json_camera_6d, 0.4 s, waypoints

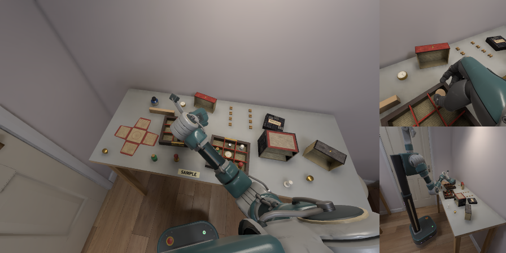R 11 -42 743, -28 8 96, 86 -42 29, 16, tips 15 25 124, 16 68 125, 7 44 71, -10 41 64, -21 40 58. Base. Camera 667, 0 -56 -83
{"arm": {"position": [0.011, -0.042, 0.743], "rotation": [-0.427, -0.903, -0.046, 0.861, -0.422, 0.285], "gripper": 0.016, "thumb": [0.015, 0.025, 0.124], "index": [0.016, 0.068, 0.125], "middle": [0.007, 0.044, 0.071], "ring": [-0.010, 0.041, 0.064], "little": [-0.021, 0.040, 0.058]}, "base": [0.000, 0.000, 0.000]}

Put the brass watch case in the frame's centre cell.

{"arm": {"position": [0.011, -0.098, 0.659], "rotation": [-0.427, -0.903, -0.045, 0.861, -0.421, 0.285], "gripper": 0.016, "thumb": [0.015, 0.025, 0.124], "index": [0.014, 0.069, 0.125], "middle": [0.006, 0.044, 0.074], "ring": [-0.010, 0.040, 0.065], "little": [-0.022, 0.039, 0.060]}, "base": [0.000, 0.000, 0.000]}
